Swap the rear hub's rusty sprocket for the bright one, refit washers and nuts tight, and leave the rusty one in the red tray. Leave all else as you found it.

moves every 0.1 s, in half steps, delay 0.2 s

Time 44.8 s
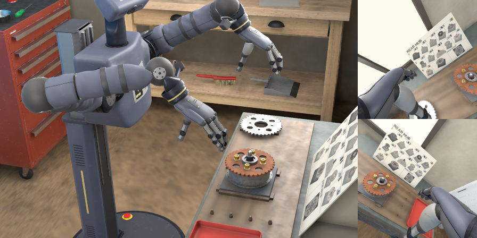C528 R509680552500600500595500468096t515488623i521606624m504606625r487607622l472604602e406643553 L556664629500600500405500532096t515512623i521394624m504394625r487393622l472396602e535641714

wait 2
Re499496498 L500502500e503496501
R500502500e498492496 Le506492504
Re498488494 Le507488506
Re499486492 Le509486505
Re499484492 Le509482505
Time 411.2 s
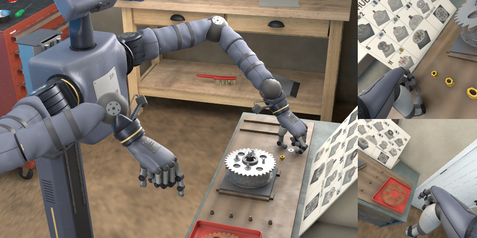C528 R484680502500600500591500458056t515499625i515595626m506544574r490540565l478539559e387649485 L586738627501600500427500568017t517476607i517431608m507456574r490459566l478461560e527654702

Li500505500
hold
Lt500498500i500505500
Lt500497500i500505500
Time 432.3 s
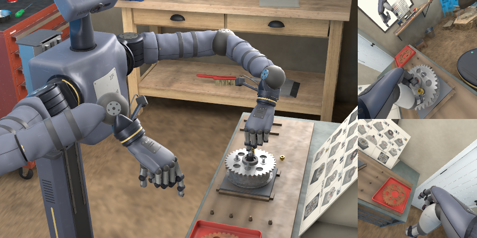C528 R484680502500600500591500458056t515499625i515595626m506544574r490540565l478539559e387650485 L549712594500600501525499597010t516471625i516437625m507456567r490460560l478460554e532657690

L498500501498432501500m500500502r500500502l500500502
L498502501500436500500i499499500r500501503
L500502500500434500500m500500502r500500502e498474494
L500500500500432500500m499500502r500500502l501500502
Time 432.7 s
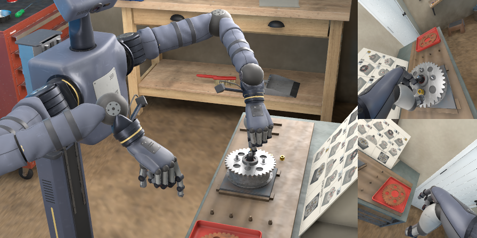C528 R483680502500600500591500458056t515499625i515595626m506544574r490540565l478539559e387650485 L549712594500600500478500598010t515470624i515435626m507456570r490460563l478460557e530642693

L502498499500432500500i500501500m499500502
L501498497500428500500m500500502
L501500497500414500500m500500502r500500501e512494447
L502500499499402498500i500501500l500501501
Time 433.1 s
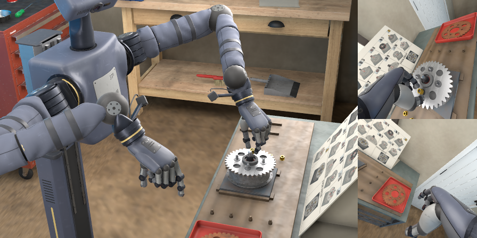C528 R484680502500600500591500458056t515499625i515595626m506544574r490540565l478539559e387650485 L549713594500600501434499575010t515470624i515435626m506456572r490460565l479460559e531641689

L499500498499394498500e513494408
L499500498500392500500
L499498498503404501500e503500405
L498500501503422501500
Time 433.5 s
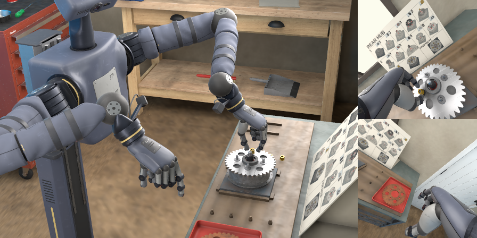C528 R484680502500600500591500458056t515499625i515595626m506544574r490540565l478539559e387650485 L549712594500600499401500511010t515470624i515435626m506456574r490460566l479461560e533640671

L498500501503446501500
L499502503501466502500
L500500500500484500500
L500500500
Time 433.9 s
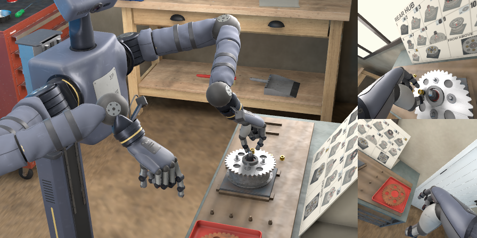C528 R484680502500600500591500458056t515499625i515595626m506544574r490540565l478539559e387650485 L549712594500600500409500458009t515470624i515435626m506456574r490460566l478461560e533641660

hold
hold
L500504500t500496500i501506500
L500506500
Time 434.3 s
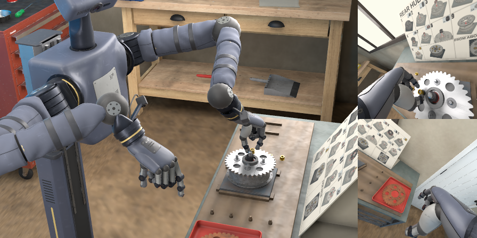C528 R484680502500600500591500458056t515499625i515595626m506544574r490540565l478539559e387650485 L549712594500600500410500457009t515470624i515435626m506456574r490460566l478461560e533642660

Li501506500
L500502500500506500500t500497501i501506500
L500500500500526500500t500501500i500502499
L498500501500550500500t501495498i501507497m500500499r500500499l500499499e500488541
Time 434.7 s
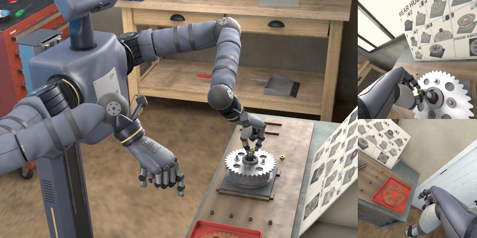C528 R484680502500600500591500458056t515499625i515595626m506544574r490540565l478539559e387650485 L549713594500600500408500461003t515467625i516441627m506456574r490460566l478461560e533642660

L499500503500576500500t501490496i502512495m500500497r500500497l501500497
L501500502500594500500t501487496i502515495e496492584
L498498501500600500500m500500497r500500497l501499497
L498498501498600501500t500487496m500500497r500500497l501499497
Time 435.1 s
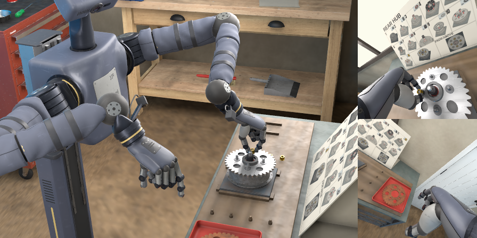C528 R484680502500600500591500458056t515499625i515595626m506544574r490540565l478539559e387650485 L549714594500600501402500519002t516466624i516443625m506456571r490460564l479461557e533640673

L499498503499600503500t500488496m500500497r500500497e485504582
L499500503500598500500m500500497r500500497l500500498e484490559
L499500503498584501500m500500497r500500497l500500498
L501498502498570501500
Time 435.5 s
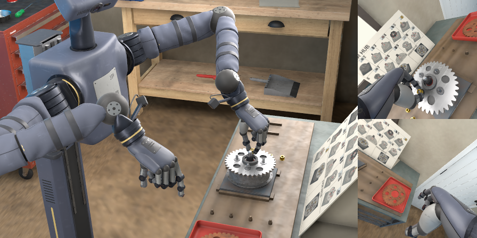C528 R484680502500600500591500458056t515499625i515595626m506544574r490540565l478539559e387650485 L548714594500600501440499580001t516465624i516442626m506456568r490460560l479460554e530640689

L501498502498564501500m500500497r500499498l500499498
L503498501498562501500
L502498499498562501500e508558508
L502498499500562500500m500499498r500499499l500499499e509582507
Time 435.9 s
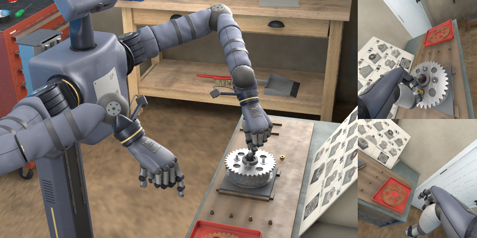C528 R484680502500600500591500458056t515499625i515595626m506544574r490540565l478539559e387650485 L549713594501600500483500599002t516465624i516443626m506456565r490459558l479459552e530642692

L501500502501570502500e511584489
L501500502501584502500
L499500503501594502500t498488496r499499499
L501500502501600502500
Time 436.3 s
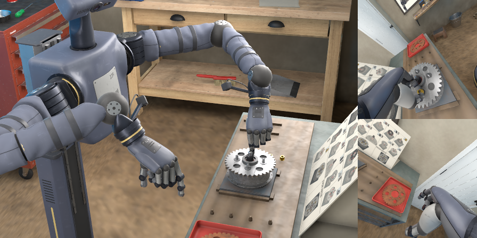C528 R484680502500600500591500458056t515499625i515595626m506544574r490540565l478539559e387650485 L549713594500600500539500592002t516465624i516443626m506454563r490459557l478458551e532658689

L503498501500596500500
L502498499500580500500e508504421
L502498499502556499500
L500498500502528499500
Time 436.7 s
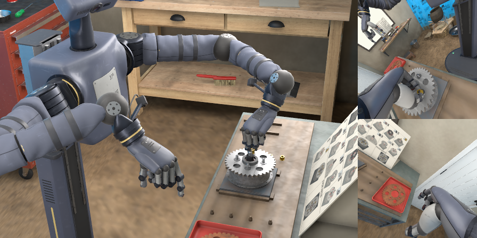C528 R484680502500600500591499458056t515499625i515595626m506544574r490540565l478539559e387650485 L548713594500600499584500554002t515465624i516442626m506454563r490458556l478458551e535662673

hold
hold
hold
hold
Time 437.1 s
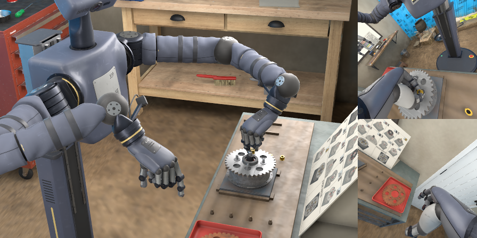C528 R484680502500600500591500458056t515499625i515595626m506544574r490540565l478539559e387650485 L548713594500600500590500544002t515465624i516443626m506454563r490458556l478458551e535662669

hold
L502496499
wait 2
L500494500t500490497i502512496r500499499
L500492500500496500500t500496499i501505499
